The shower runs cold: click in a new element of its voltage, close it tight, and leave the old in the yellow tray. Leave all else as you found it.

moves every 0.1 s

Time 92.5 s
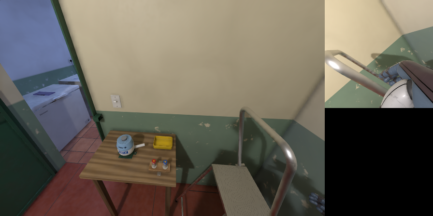C531 R609604281437520575577503564080t513490603i518589604m503590605r489590602l476588586e579620185 E530531

R499500501
R495499499499499501500
R490498496498499502500
R479495490495497505500
R468492485493495507500
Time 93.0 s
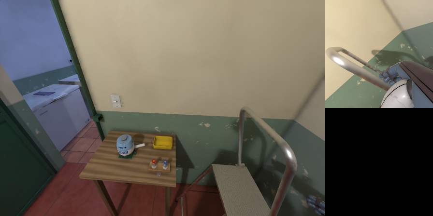C531 R604603278434521572575510566080t513490603i518589604m503590605r489590602l476588586e579619182 E530531

R459490481490493510500
R454489478489492512500
R453489478488492512500
R455489479489493511500
R463491484491494509500
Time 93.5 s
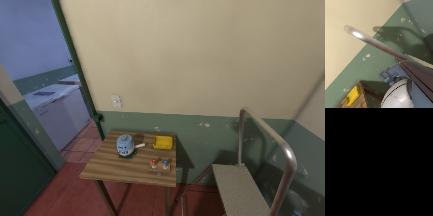C531 R583598268423520561563534569080t513490603i518589604m503590605r489590602l476588586e578613170 E530531

R473494489494495507500
R485497494497497504500
R493499498
hold
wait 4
R499499502
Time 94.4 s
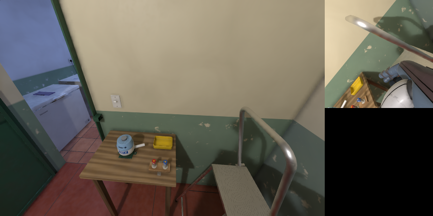C531 R578597265420518557559540570080t513490603i518589604m503590605r489590602l476588586e577611167 E530531

hold
hold
hold
hold
R499495501e499496501
R499487501e499488501
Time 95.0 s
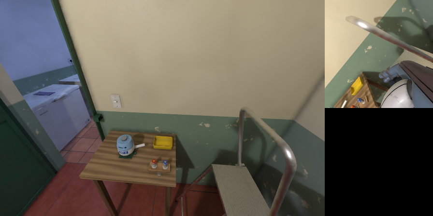C531 R578596265420518557559540570080t513490603i518589604m503590605r489590602l476588586e577612167 E530531

R499477501e501480501
R499471501e504475501
R499474501e503476501
R499477501e501477500
R499479501e499478500
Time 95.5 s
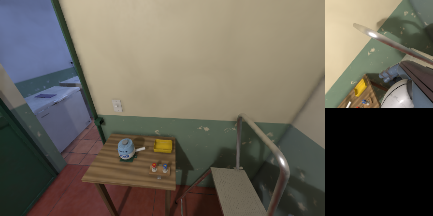C531 R578595265420518557559540570080t513490603i518589604m503590605r489590602l476588586e578612168 E530531

R499478501e499478500
R499483501e497480500
R499491501e496486499
R499497501e497493499
Re499498500
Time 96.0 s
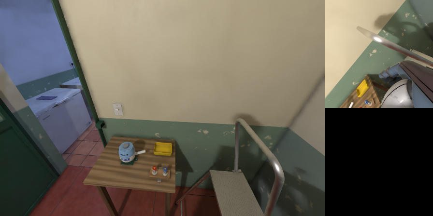C531 R578597265420518557559540570080t513490603i518589604m503590605r489590602l476588586e577612167 E530531

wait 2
B501502501
B503507505
B507515510
B511525517
B515534522
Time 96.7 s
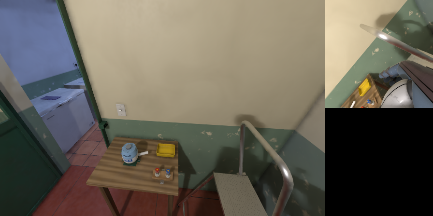C530 R577597266420518557559540570080t513490603i518589604m503590605r489590602l476588586e576612169 E530531

B518541528
B520548532
B522554536
B524559539
B526563542
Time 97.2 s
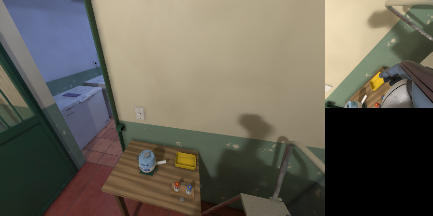C531 R577597265420518557559540570080t513490603i518589604m503590605r489590602l476588586e577612168 E530531

B527566544
B527565544
B527565544
B527565543
B526562541
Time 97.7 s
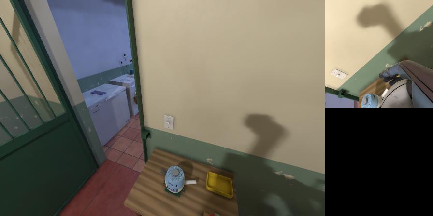C531 R577597265420518557559540570080t513490603i518589604m503590605r489590602l476588586e577612167 E530531

B524558539
B522552535
B519547531
B516539526
B514532522
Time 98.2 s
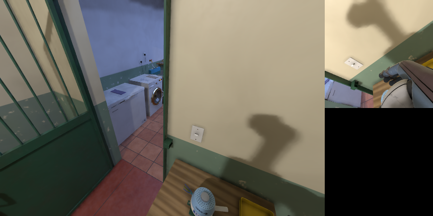C531 R578597265420518557559540570080t513490603i518589604m503590605r489590602l476588586e578611166 E530531

B511523516
B506514510
hold
hold
hold
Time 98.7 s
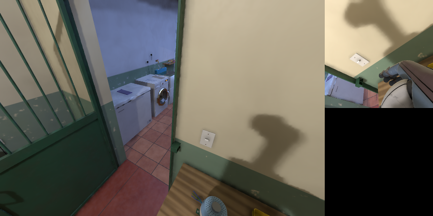C531 R578597265420518557559540570080t513490603i518589604m503590605r489590602l476588586e578612167 E530531

hold
hold
hold
R499500502 E490506
E466520
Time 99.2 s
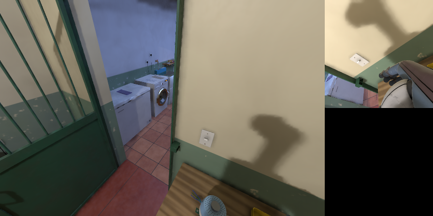C531 R577596266420518557559540571080t513490603i518589604m503590605r489590602l476588586e578611168 E529531

E432540
E400558
E381570
E378571
E394562
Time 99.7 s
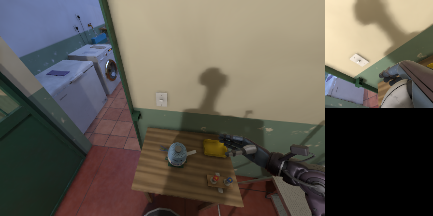C547 R549589299403518513519540590080t513490603i518589604m503590605r489590602l476588586e594604213 E502547

E426543
hold
hold
hold
hold
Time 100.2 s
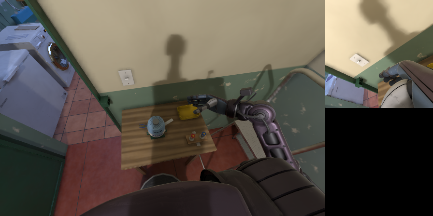C556 R528586312402518488496540592080t513490603i518589604m503590605r489590602l476588586e594601239 E487555

hold
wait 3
Ri501500500r500491501l500498501
Rm501500500r500464495l502480506
Ri502500500m502500500r502446473l505455497
Rr502456456l506448473
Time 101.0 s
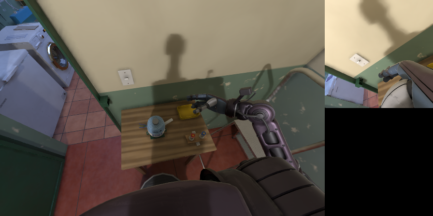C556 R528586312402518487496540592080t513490603i519589604m505590605r490543588l479555589e594601240 E487556

Rl504466460
hold
Rl500500487
Rr500500498l500501496
R497499500r500500498
R493498500497499503500
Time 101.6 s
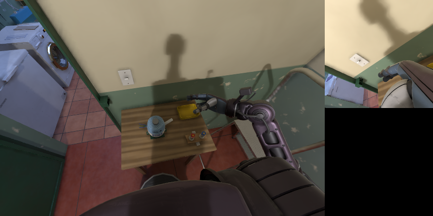C556 R528586312402518488496540592080t513489603i520589604m505590605r491533558l482533551e594601240 E487556

R486495501493498507500r500500498e503497508
R478491502488497512500l500500499e506494514
R471488503483496516500e509491520
R467488502477496520500e508490525
R465489502470496521500r500501499e509486528
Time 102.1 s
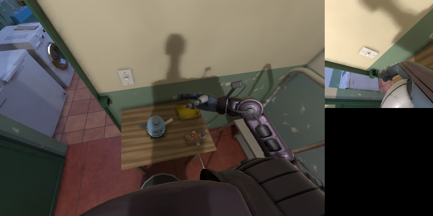C556 R518581312402494481481557580080t513489603i520589604m505590605r491533556l482533550e596598247 E487556

R465492503462497521500e510482530
R468496504456499520500e511477530
R473504506451502517500e512474528
R480512509447505514500e513471526
R488521512446508511500e512469523
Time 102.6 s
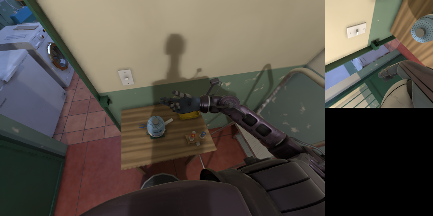C556 R504579315410456501458587526080t513489603i520589604m505590605r491534556l482533550e601587261 E487556

R497528515446512508500e513467519
R506533516449516505500e512467514
R514536515453518503500e511469510
R519536513458520501500
R522533511465519500500
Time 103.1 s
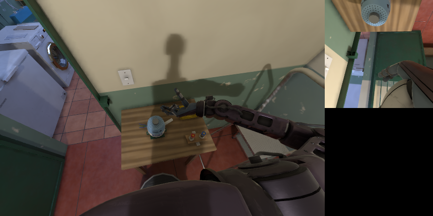C556 R508595324422472556447578467080t513489603i520589604m505590605r491534556l482533550e606573268 E487556

R521527509472517500500
R517520506480513500500
R510512504488508500500
R504505501495504500500
hold
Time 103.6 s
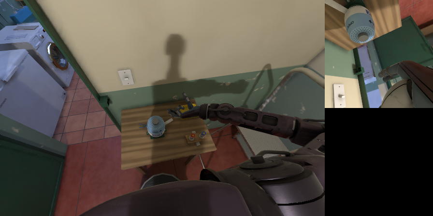C556 R516605328435492576440566455080t513489603i520589604m505590605r491534556l482533550e608567268 E487556

hold
hold
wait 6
R497500502496503502500
R495501508490508507500
R493503514482514513500
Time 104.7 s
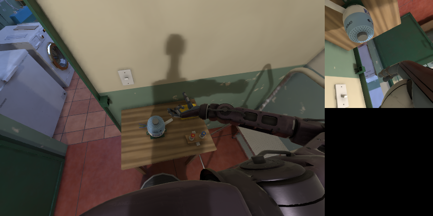C556 R516605329439494579435561455080t513489603i520589604m505590605r491534556l482533550e608567269 E487556

R491507520473520519500
R489511524464525524500
R486516526456529528500
R482522525450532531500
R477528521444534532500
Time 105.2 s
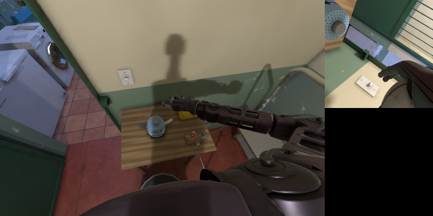C556 R512612340471531591405502469080t513489603i520589604m505590605r491534556l482533550e601575277 E487556

R472533516440536532500e470516533
R468535509438538530500e466508538
R466535503438540525500e463500542
R468533496441542519500e460494542
R473530491444544512500e459487542
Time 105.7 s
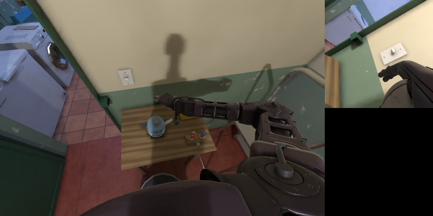C556 R498631342487592536421468552080t513489603i520589604m505590605r491534556l482533550e584579295 E487556

R481525488451545506500e459480539
R491518488459545499500e461475535
R499511489467545493500e462471531
R506504492474543489500e465470526
R511499495482539487500e469470521
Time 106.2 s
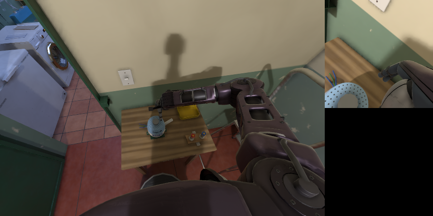C556 R495640336492597479482520596080t513489603i520589604m505590605r491534556l482533550e566568311 E487556

R514495497489534487500e474473516
R514493498494527488500e480478511
R511493499496520491500e486483507
R507495499498512494500e491489504
R502498499499506497500e495495502
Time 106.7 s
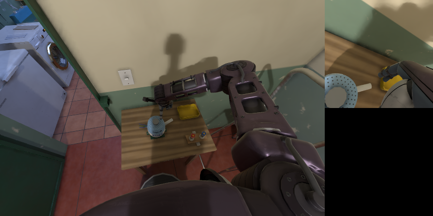C556 R502637335498595470527530592080t513489603i520589604m505590605r491534556l482533550e557558316 E487556

hold
hold
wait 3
R500499498
hold
R500499498
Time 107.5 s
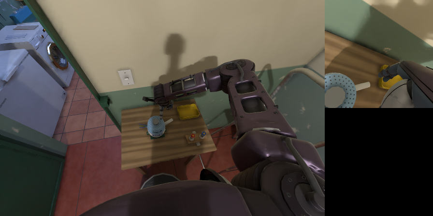C556 R502637335498595469528530591080t513489603i520589604m505590605r491534556l482533550e556558316 E487556

hold
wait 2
R496502497503502499500t500510501i500487501m500489500
R492505495506505499500t500512501i500485501m500488500e487500503
R485509492510508498500t500513501i500487500m500488500e474500505
R480511491513511497500t500512500i500496500m500489500e463500506
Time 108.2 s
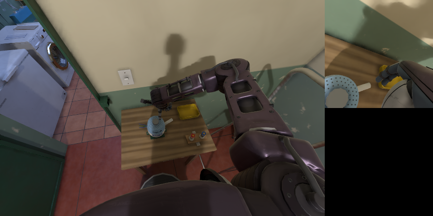C556 R499639334498597476534523591063t513501605i520575605m505578605r491534556l482533550e551558317 E487556

R477513489515513497500t500505500i500495500m500495500e455504504
R478515490515513497500t500505500m500495500e451503502
R481518491513512497500t500505500i500497500e452507498
R485522493510509498500t501520498i499492500m500491499r500500498l501500499e460509496
R491525495506505499500t500506500i500496500m500496500r500500499l501500500e472516494
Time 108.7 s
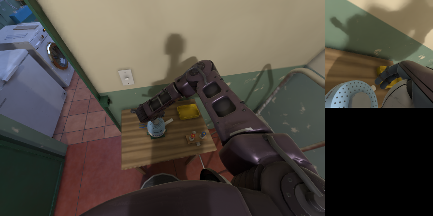C556 R491647331500600498552502586043t513513605i520569605m505569605r491534555l482533550e531560317 E487555

R496527496503502499500t500496500i500501500m500501500r500500501e484519494
R499521498r500500501l500500501
R500514498
R500506499m500501500
hold
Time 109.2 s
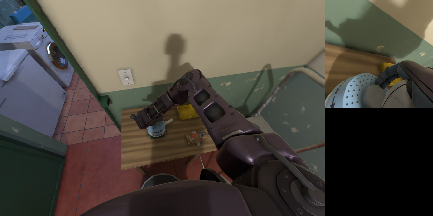C556 R490656330501600500553500585048t513509605i520570605m505570605r491534556l482533550e526567315 E487556

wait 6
Rt500505500i500495500m500495500
hold
Rt500505500i500495500m500495500
Rt500504500i500495500m500495500
Rt500504500i500495500m500495500
Rt500504500i500495500m500495500
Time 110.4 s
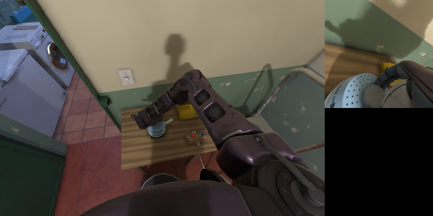C556 R490656330500600500553499585035t513515605i520562606m505562606r491534556l482533550e526567315 E487556

Rt500507499i500496499m500496499
Rt502525493i499488497m500489496r500500498l500500498
Rt504540483i498480494m499481492
R499499499t505543479i498477492m499479491r500500497l501500498
R500499499500494500500t505544478i497475491m499477490l501501498
R500499500500484500500r500500498
R500499500500469500500r500500498l500500498e523498503
